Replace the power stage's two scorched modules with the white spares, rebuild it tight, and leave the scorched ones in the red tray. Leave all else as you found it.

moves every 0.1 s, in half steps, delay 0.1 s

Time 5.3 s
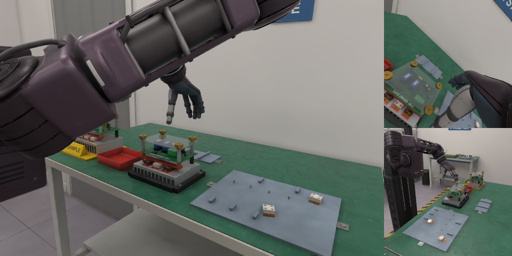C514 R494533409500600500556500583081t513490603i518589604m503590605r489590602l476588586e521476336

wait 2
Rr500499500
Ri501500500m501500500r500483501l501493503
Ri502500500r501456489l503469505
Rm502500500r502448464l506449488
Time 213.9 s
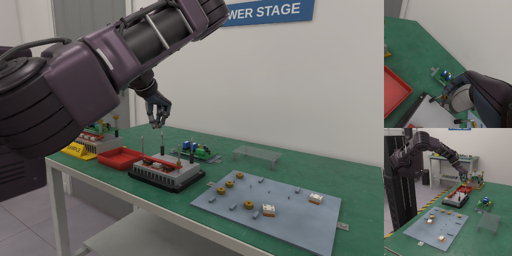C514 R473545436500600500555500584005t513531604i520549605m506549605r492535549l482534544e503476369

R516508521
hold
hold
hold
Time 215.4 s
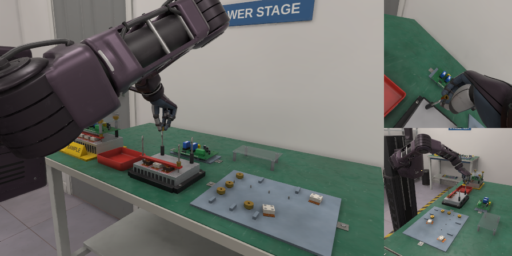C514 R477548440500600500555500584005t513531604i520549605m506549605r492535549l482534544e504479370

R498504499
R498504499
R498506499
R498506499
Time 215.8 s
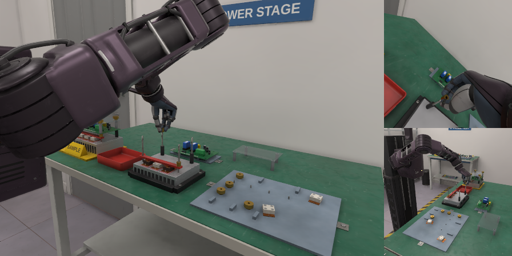C514 R477549440500600500555500584005t513531604i520549605m506549605r492535549l482534544e504480371

R498506499
R497504501
hold
hold
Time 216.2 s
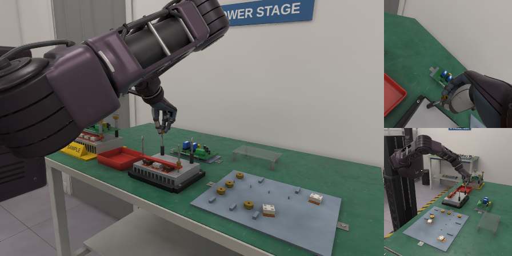C514 R477550440500600500555500584005t513531604i520549605m506549605r492535549l482534544e504481371

hold
R498512499
R498526499
R498538499
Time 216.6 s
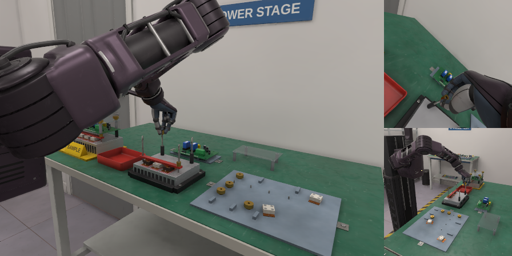C514 R477551440500600500555500584005t513531604i520549605m506549605r492535549l482534544e504481371

R498540499
R498536499e508532510
R497528501t499505498i500499500e510532506
R497516501t500502500m500499500e507522504
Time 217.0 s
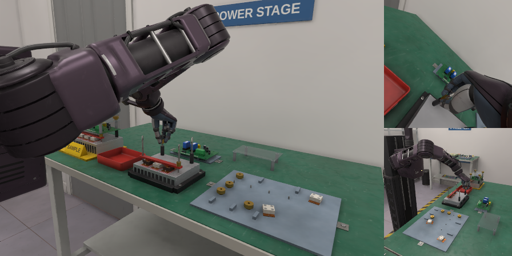C514 R477559440500600500555500584005t513531604i520549605m506549605r492535549l482534544e505486373

Rt500499500i500501500m500501500e504510500
R498500499t500497500i500503500m500503500
Rt500495500i500505500m500505500
Rt500490500i500510500m500509500r500499502l500500501
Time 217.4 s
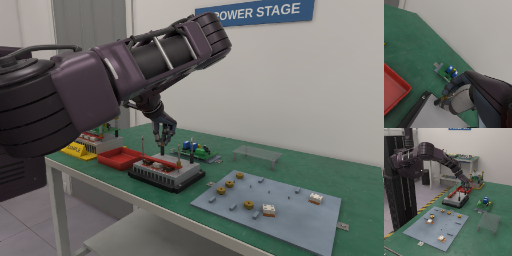C514 R477561440500600500555500584010t513529605i520551605m506551605r492535549l482534544e506489374

Rt500492500i500506500m500507500r500498503l500500503
Rr500499505l500499503
Rl500500503
Rr500501503
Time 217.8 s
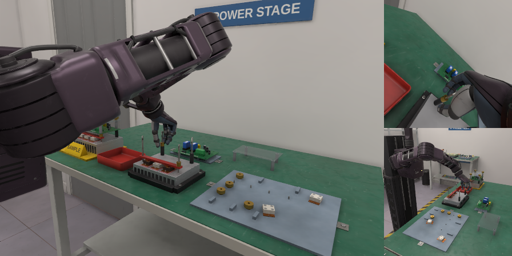C514 R477561440500600500555500584025t513520605i520558605m506559605r492533553l482534547e506489374

Rl500500501
Rl501499502
Rr500500501
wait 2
R498480499
R498458499
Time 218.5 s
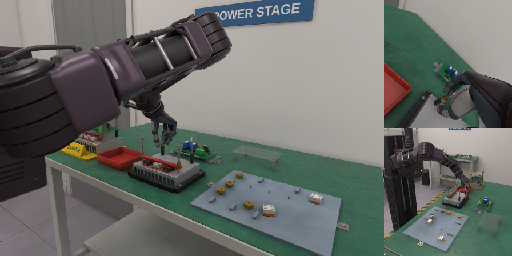C514 R477561440500600500555500584026t513520605i520558605m506559605r492534556l482533550e506489374

R498438499
R497432498
R497436498e494462483
R500448493
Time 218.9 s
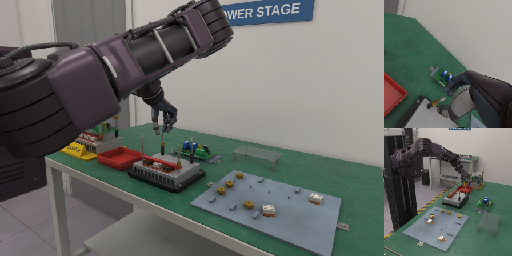C514 R477549440500600500555500584026t513520605i520558605m506559605r492534556l482533550e506484371

R509470477
R518488457
R530498434
R536500419
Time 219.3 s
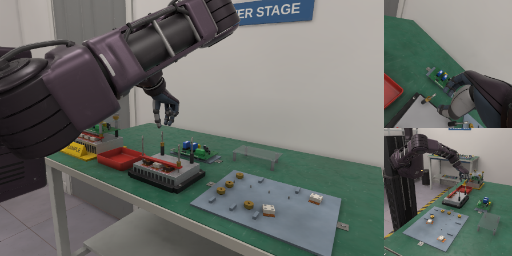C514 R480544435500600500555500584026t513520605i520558605m506559605r492534556l482533550e508479366

R541498408e548490419
R541500408e544492414
R537502417
R529508431
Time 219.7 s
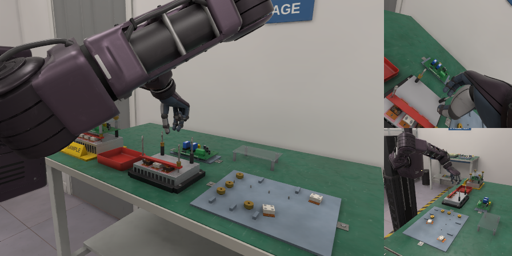C514 R488544417500600501555499584026t513520605i520558605m506559605r492534556l482533550e517478351

R523510446
R516510461
R508506479
hold
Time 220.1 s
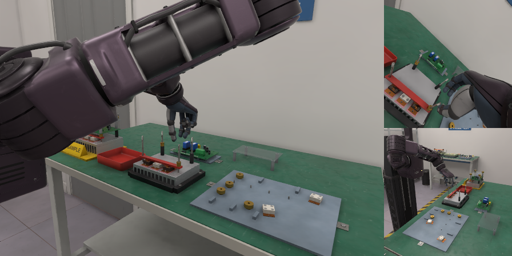C514 R493545407500600500555500584026t513520605i520558605m506559605r492534556l482533550e522480339

R498500499
hold
hold
R498514499
R497532501
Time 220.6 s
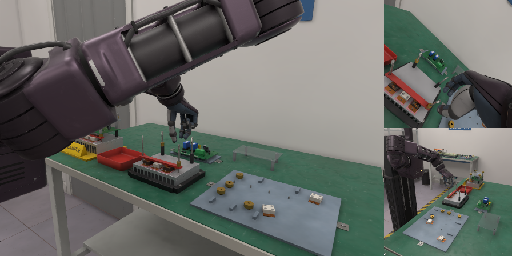C514 R493546407500600500555500584026t513520605i520558605m506559605r492534556l482533550e523480338

R496550500
R496558500500502500500e505526524
R497558498
R498552499
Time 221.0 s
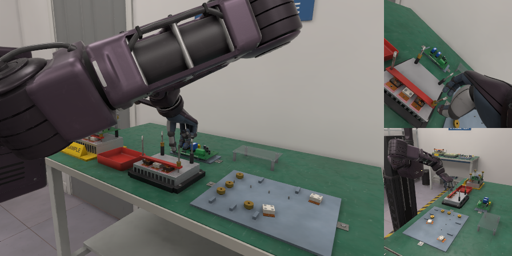C514 R493554407500600500555500583026t513520605i520558605m506559605r492534556l482533550e524485341

R498542499
R498532499
R497518501
hold
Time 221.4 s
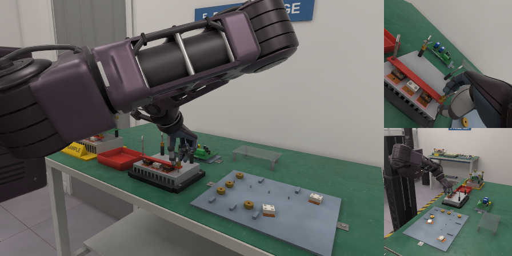C514 R493563407500600500555500583026t513520605i520558605m506559605r492534556l482533550e525490345

hold
Rt500505500i500496500m500495500
hold
Rt500505500i500496500m500495500
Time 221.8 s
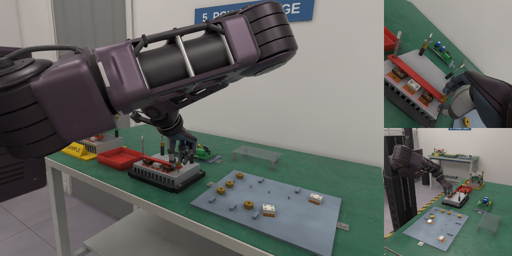C514 R493564407500600500555500583021t513522605i520556605m506556605r492534556l482533550e525491345

Rt500504500i500496500m500495500
Rt500504500i500496500m500495500
Rt499505500i499496500m500495500
Rt499505500i499496500
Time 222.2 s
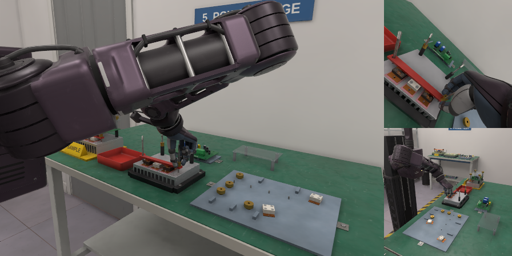C514 R493564407500600500555500583010t513528605i520551605m506550605r492534556l482533550e525491345

Rt500502499i499500500m500499499
Rt501505498i500499499m500498499r500500498l500500499
Rl500500498
Ri500497499m499497499r500500497
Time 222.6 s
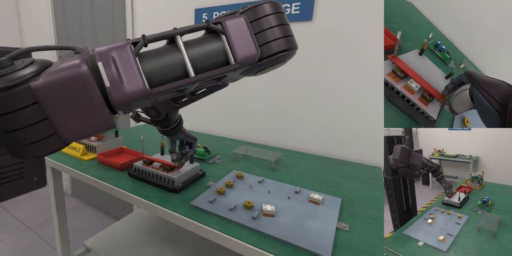C514 R493564407500600500555500583007t513530604i520550605m506548605r492534555l482533549e525491345

Rl500500498
Rt500504499r500500498l500500498
Rm500499500r500500498
hold
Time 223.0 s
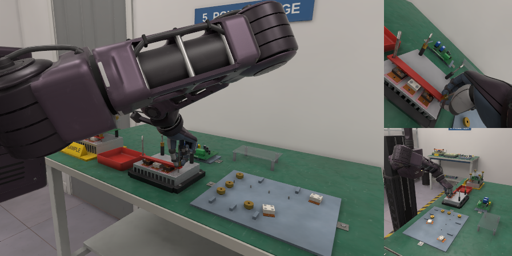C514 R493564407500600500555500583005t513530604i520550605m505547604r492534552l482533547e525491345

Rt501505499i499496499r500501499l500501499
R498490499r500501499
R498474499l500501499
R498458499m500498499r500501499
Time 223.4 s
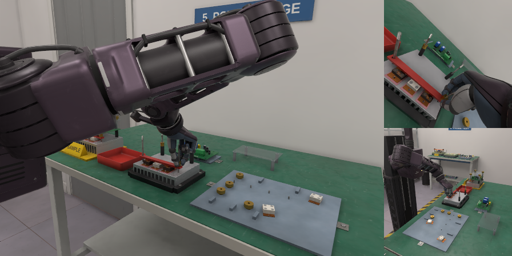C514 R493563407500600500555500583005t512531604i520550605m505547605r492534551l482534546e525491345

R497446501
R497440501e492460479
R497438501e490458478
R497442501t501505498l500500499e490464478
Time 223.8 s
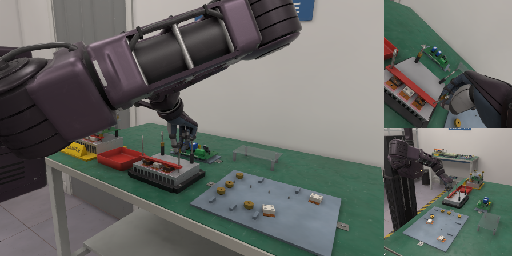C514 R493552407500600500555500583005t512531604i520550605m505546605r492535550l482534545e524485341

R497448501t501506498e493474480
R498462499i499495499r499500499e495480485
R498474499
R502488508
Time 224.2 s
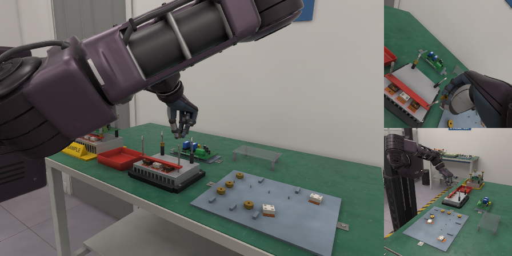C514 R493543407500600500555500583005t513531604i520550605m505546605r492535549l482534544e522479338

R509496524
R516504540
R524510554
R526514557
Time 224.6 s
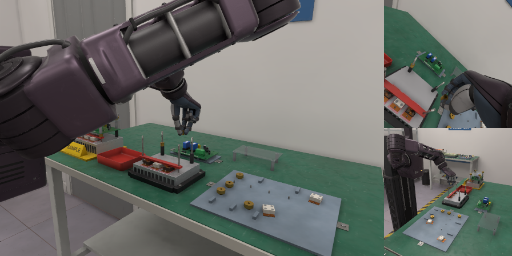C514 R495543412500600500556500583005t513531604i520550605m505546604r491535549l482534544e522479339

R526516555
R521514547e493508528
R517512538
R509506524
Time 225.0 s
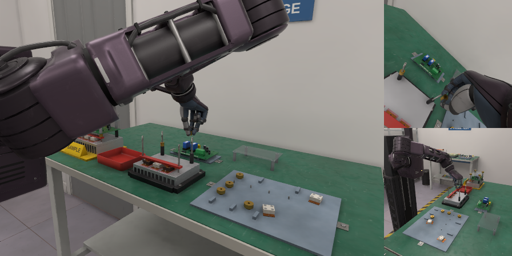C514 R501546422500600500555501583005t512531604i520550605m505546604r491535549l482534544e521482346

R503502511
hold
hold
hold
hold
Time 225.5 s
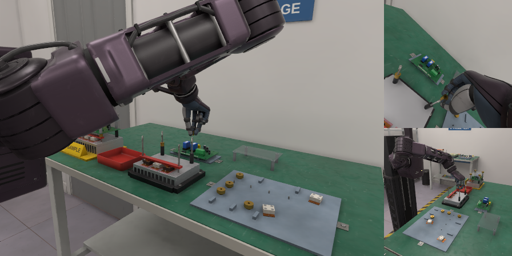C514 R502547424500600500555500583005t512531604i520550605m505546604r491535549l482534544e521482348

R498502499
R498504499t500506499i499494498m500499500
R498506499
R498504499
R498504499
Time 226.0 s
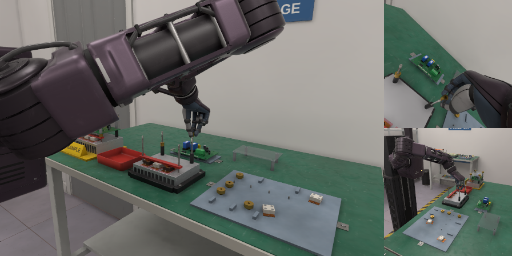C514 R502548424500600500555500583005t512531605i520549605m505547605r491535549l482534544e521483348

R497504501
R497504501
R497504501
R497504498
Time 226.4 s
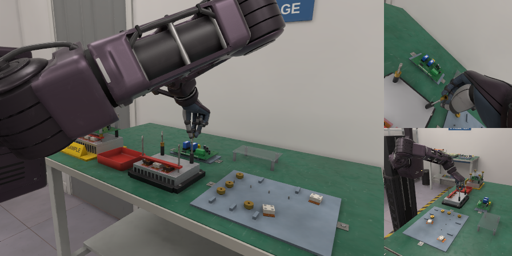C514 R502549424500600500555500583005t511531605i520549605m505547605r491535549l482534544e521483348

R497504498t502507498i499494498
R498506499
R497506501
R497504501
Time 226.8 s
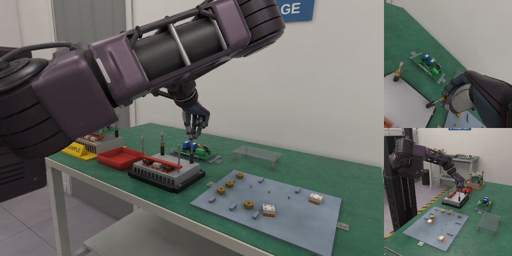C514 R502550424500600500555500583004t512531605i520549605m505547605r491535549l482534544e521484348

hold
R498500499
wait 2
R497512501
R497526501t502505498i499495498
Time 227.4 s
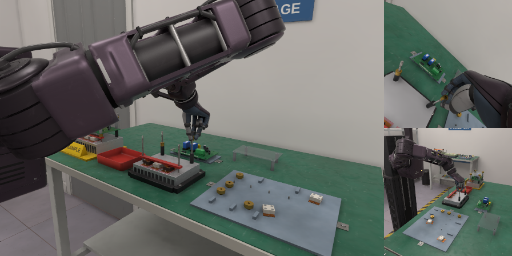C514 R502550424500600500555500583004t512531605i520549605m505547605r491535549l482534544e521484349

R498538499t502504499i499496499
R498538499r500500501l501500501
R498534499t502505499
R496528500t501504499i499497499
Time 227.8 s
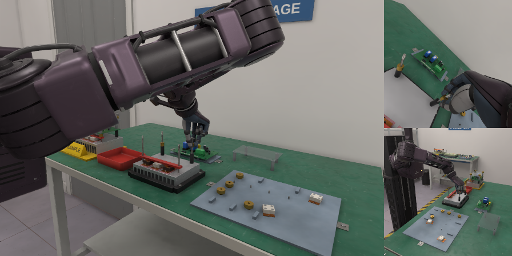C514 R502557424500600500555500583005t512530605i520549605m505546605r491535549l482534544e522488350

R497516501t500501499i500499499m501500500r500500499l500500499
Rt500499500i500501500m500501500
R498500499t500497500i500503500m500504500
Rt500495500i500505500m500506500
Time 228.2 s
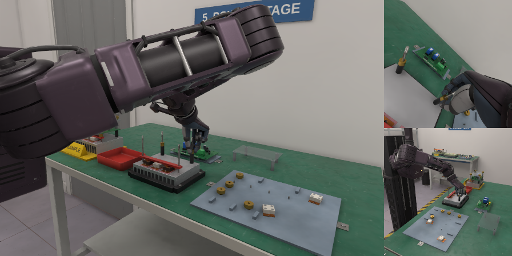C514 R502561424500600500555500583007t512529605i520550605m505547605r491535549l482534544e522491351

Rt500491500i500510500m500511500r500500502l500500502
Ri500506500r500500503l500500503
Rr500500503l500499502
Rr500500503l500500501
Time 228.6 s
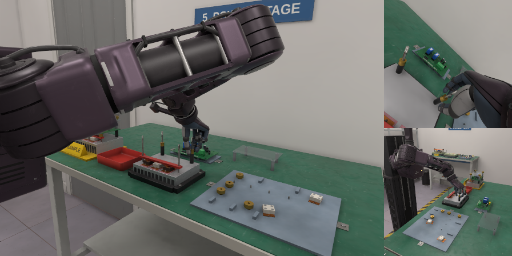C514 R502561424500600500555500583024t512522605i520559605m505557605r491535551l481534546e522491351

Rl500500501
hold
Rr500500501l501500501
Rl501500501
Rl500500501
Rr500499501l500500501
hold
R497490501
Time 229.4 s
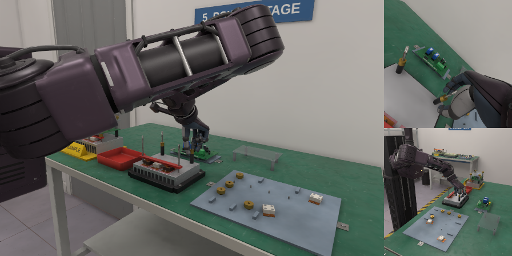C514 R502561424500600500555500583026t512520605i520559605m505559605r491534555l482534549e522491351

R497476501r500500501e496482495
R498460499e494472490
R497448498e494468487
R498444499e495472485
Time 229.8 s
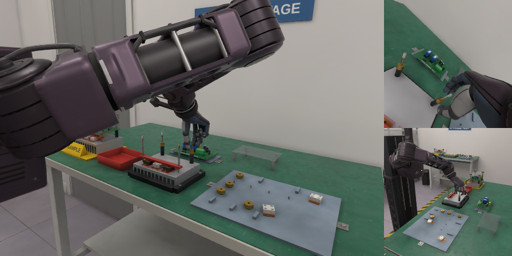C514 R502555424500600500555500583026t512520605i520559605m505559605r491534555l482534549e522488350

R497448501e494472487
R497462501
hold
R497494501
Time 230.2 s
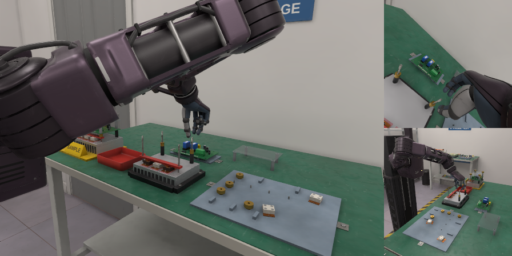C514 R502547424500600500555500583026t512520605i520559605m505559605r491534556l482534549e521482348

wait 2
Rl501499501
Rt500497501i500504501m500502501r500499501
Rt500488502i500514502m500509502r500497510l501498505
Rt500478500i499523500m499520501r499510534l501500522
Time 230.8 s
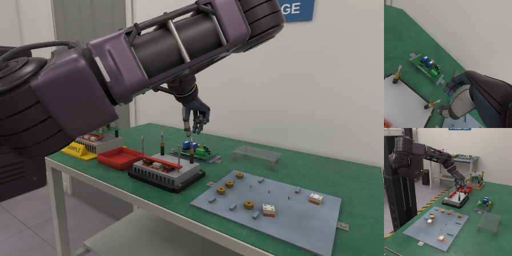C514 R502546424500600500555500583030t512518605i520561606m505560606r491533557l482533550e521482348

Rt501475498i498522498m498524500r497534544l497519538
Rt501481497i498516497m498521498r498555532l493550532
Rr499541513l493550514
Rm500505499r500524500l497530498
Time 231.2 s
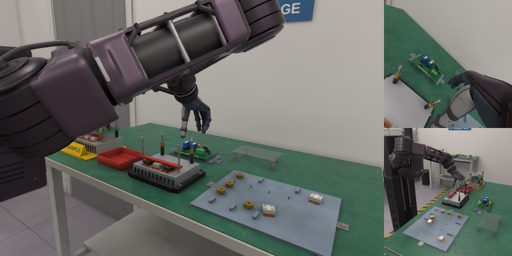C514 R502547424500600500555500583081t513492604i518587605m503587606r489574604l477565593e521482348

Rr500510498l500514494
hold
hold
hold
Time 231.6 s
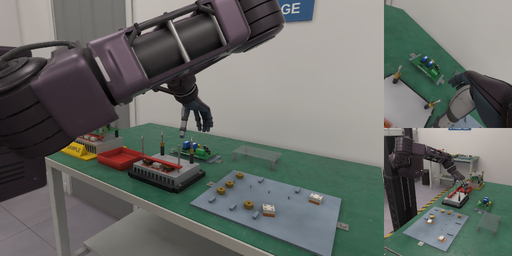C514 R502547424500600500555500583081t513489603i518589604m503589605r489590602l476588586e521482348

R494498499t500502500i500499500m500499500r500499500l500499500
R480492495502500501500t500516501i500485501m500488500r500488500l500491504
R460488493502500504500t500516501i500485501m500488500r500488500l500492504
R440482488505500508500t500514500i500487500m500488500r500488500l500492504
R425480486507500509500t499512500i500489500m500488500r500488500l501484503
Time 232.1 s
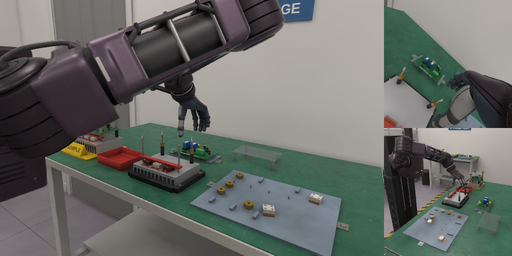C514 R498545424499600501555500583064t513502604i518576605m503580605r489580602l476581589e520481348

R419484484507498509500t499513500i500488500m500488500r500488500l501483502
R419492484506498510500t500507500i500489500m500488500r500488500l500488500e483484518
R431498487504500509500t500504500i500495500m500495500r500495500l500497500
R445504491505500508500t500503500i500497500m500495500r500495500l500498500
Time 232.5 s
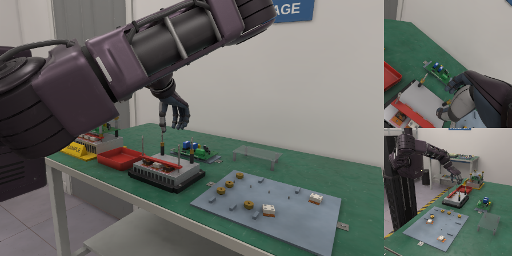C514 R485543421494600505555499584039t512515604i518564605m503567605r489567602l477565592e518479351

R464522495504500505500m500496500l500499500
R479542497502500504500t500501500i500498500m500499500
R492558498t501506499i500496499m500498499
R497564498t500501500i500501500m500499500
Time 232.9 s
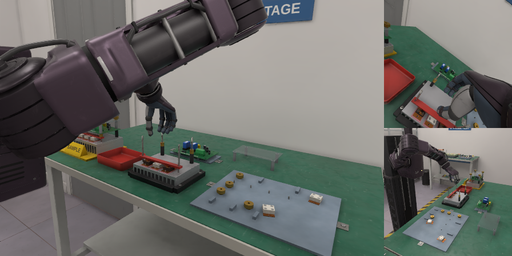C514 R476545420489599508555499583030t512518604i518560605m504561605r489561602l477562592e516480355

R498558499i500502500
R497546501e502526515
R497524501
hold
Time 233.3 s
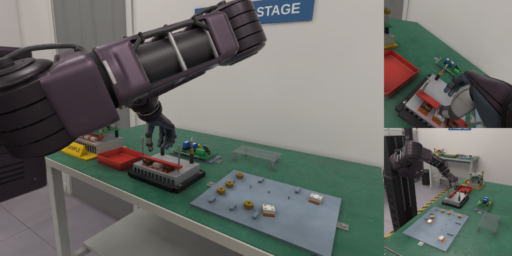C514 R476558419488599508555500583028t513519604i518560605m504560605r489561602l477562592e517487358

hold
hold
hold
R498516499
R498532499
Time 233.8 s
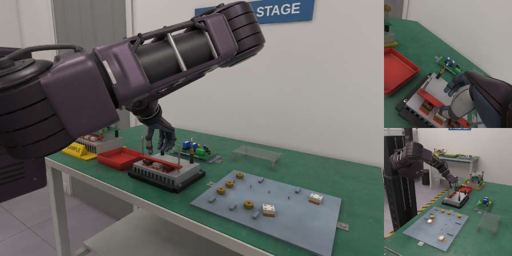C514 R475559419488599508555500583028t512519604i518560605m504560605r489561602l477562592e517488359

R498540499
R497534501
R497520501
hold
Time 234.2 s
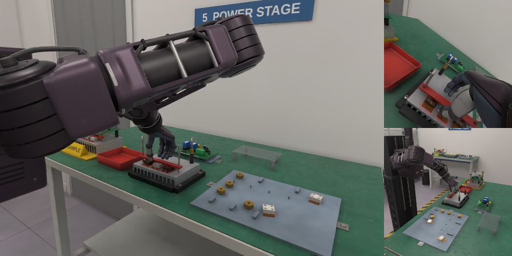C514 R476565419489599508555500583028t512519604i518560605m504560605r489561602l477562592e518493361

hold
Rt500505500i500495500m500495500r500495500l500495500
hold
Rt500505500i500495500m500495500r500495500l500495500
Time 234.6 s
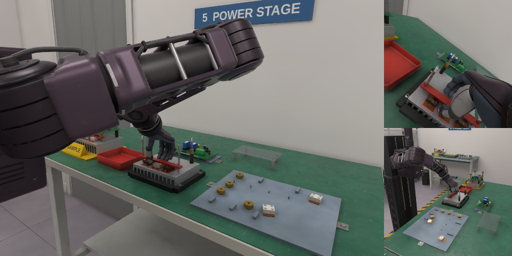C514 R475566419489599508555500583024t513521604i518557605m504557605r489558602l477559592e518494361

Rt500504500i500495500m500495500r500495500l500495500
Rt500504500i500495500m500495500r500495500l500495500
Rt500504500i500495500m500495500r500495500l500494500
Rt500502500i500495500m500496500r500495500
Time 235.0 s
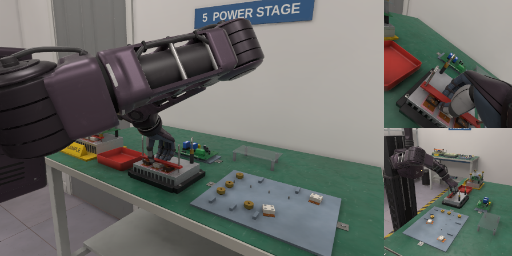C514 R475566419489599508555500583013t513526605i518551605m504551605r489552602l476553592e518494361

Rt500507498i500497499m500499499r500495500l500496500
Rt501514495i499495497m500498498
Rt502520492i499493496m500496497r501496499
Rm500496498r501495498
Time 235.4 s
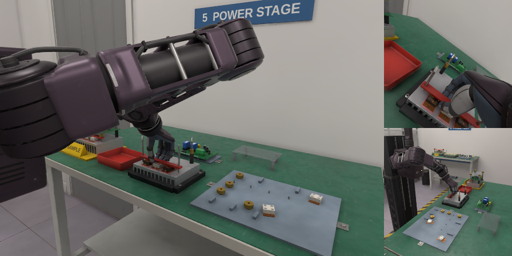C514 R475566419488599508555500583010t513527604i517549605m503550605r489549603l476548592e518494361

Ri500492497m500495498l501498500
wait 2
R498498499
R499498497502500504500
R499496497
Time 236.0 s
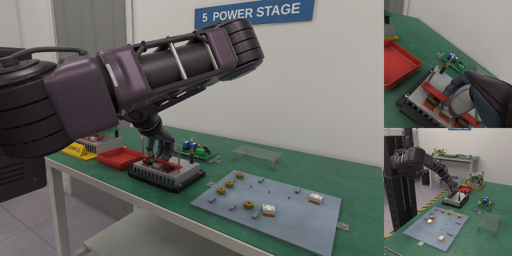C514 R475566419489599508555500584009t513528604i518549604m503549605r489549603l477546592e518494361

R499492497
R498488499
R498486499
R498486499
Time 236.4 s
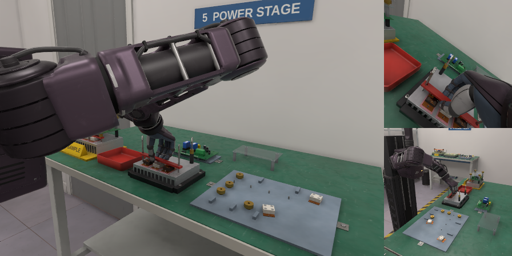C514 R476565419487599509555500584009t513528604i518549604m503550605r489549603l477546592e519493359

R498486499
R498486499e497484498
R498486499t501518494i499492498r501494497
R498486499
